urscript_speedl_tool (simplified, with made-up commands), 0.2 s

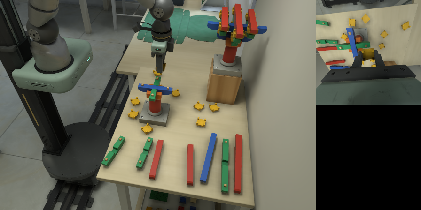R 16 563 778, 1 100 0, 19 0 98, 33. Base. Camera 1524, 1 70 71, 100 -1 0

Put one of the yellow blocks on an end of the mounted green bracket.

speedl(in_tool([0.039, -0.031, 0.051, 0.00, 0.02, -0.01]), a=5)
rq_move(201)
set_base([0.000, 0.000, 0.00])
